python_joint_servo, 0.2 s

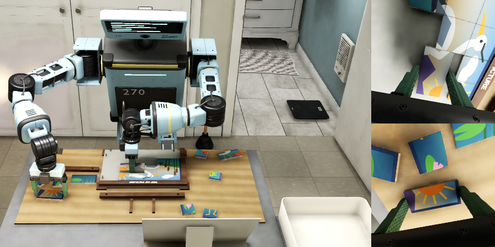R joints 119 44 -107 76 -84 76 -144, 593 -333 24, 0 0 -100, 10 100 0, 95. L joints 110 6 -91 92 84 -88 -4, 445 -46 35, 1 0 -100, 100 0 1, 52. Torso joints 418. Base. Camera 1920 44 1173, -84 6 -54, 5 100 4
right.servo_j([2.081, 0.768, -1.869, 1.328, -1.460, 1.332, -2.506])
right.gripper.move(0.095)
left.servo_j([1.911, 0.111, -1.594, 1.610, 1.461, -1.536, -0.072])
left.gripper.move(0.052)
torso.move(0.418)
base.move(0.000, 0.000, 0.000)

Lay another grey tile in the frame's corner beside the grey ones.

right.servo_j([2.080, 0.768, -1.870, 1.329, -1.461, 1.330, -2.505])
right.gripper.move(0.090)
left.servo_j([1.922, 0.116, -1.604, 1.649, 1.422, -1.529, -0.035])
